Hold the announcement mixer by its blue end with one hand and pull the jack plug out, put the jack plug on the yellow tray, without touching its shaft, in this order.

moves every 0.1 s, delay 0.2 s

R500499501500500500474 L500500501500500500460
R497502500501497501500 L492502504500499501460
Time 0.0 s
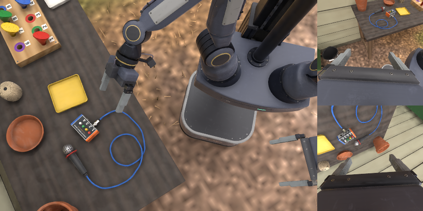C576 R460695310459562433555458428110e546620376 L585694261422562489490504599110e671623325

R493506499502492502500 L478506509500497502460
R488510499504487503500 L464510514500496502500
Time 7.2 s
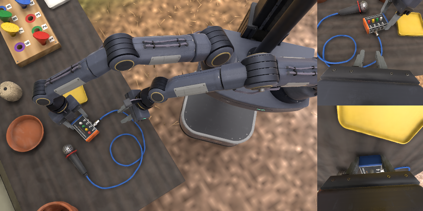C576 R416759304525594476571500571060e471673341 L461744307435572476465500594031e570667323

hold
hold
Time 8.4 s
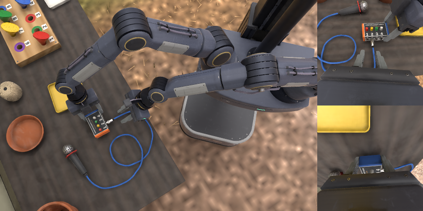C576 R434756311515594470590500544060e483650348 L461744307435572476465500594031e570667323

R513506506500506499500
R508504503
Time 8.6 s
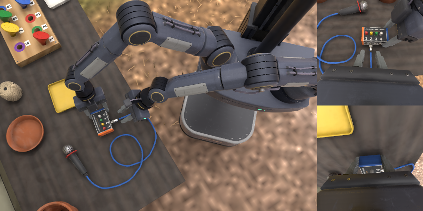C576 R439757313512594468593500536060e485647350 L461744307435572476465500594031e570667323

hold
hold
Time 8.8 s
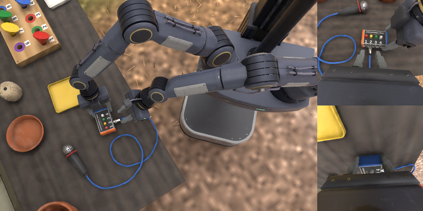C576 R440758314512594468594500535060e486647350 L461744307435572476465500594031e570667323

R501498501499500500500
hold
hold
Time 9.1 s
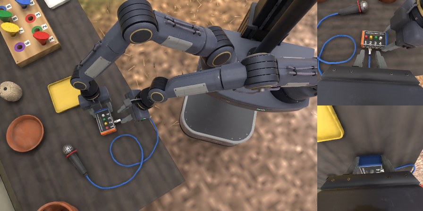C576 R440758314512594468594500535060e486647350 L461744307435572476465500594031e570667323

L497509499
L493520498
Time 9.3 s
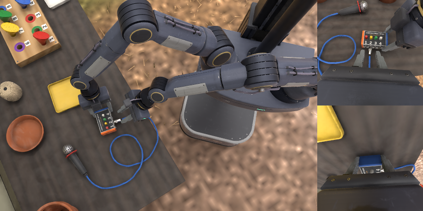C576 R440758314512594468594500535060e486647350 L461744307435572476465500594031e570667323

L492523497
L492520497
